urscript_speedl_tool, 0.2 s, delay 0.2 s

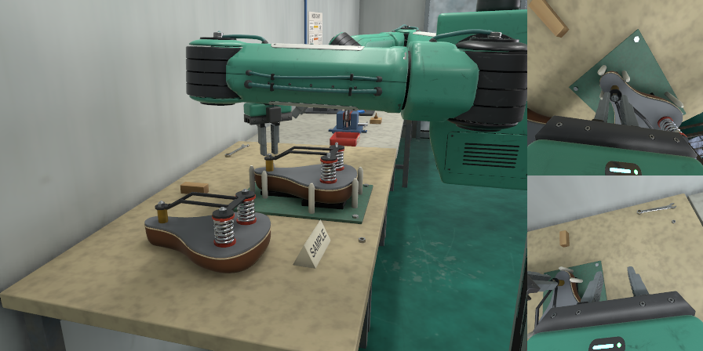R 92 223 1273, -57 79 22, 36 0 93, 46. L 4 289 1107, 0 100 0, 92 0 40, 20. Base. Camera 414, -1 31 95, 100 3 0

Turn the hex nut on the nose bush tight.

speedl(in_tool([0.000, 0.000, 0.000, 0.00, 0.00, 0.00]), a=5) # right
rq_move(149) # right
speedl(in_tool([-0.001, -0.001, 0.002, 0.00, 0.01, -2.08]), a=5) # left
rq_move(209) # left
set_base([0.000, 0.000, 0.00])
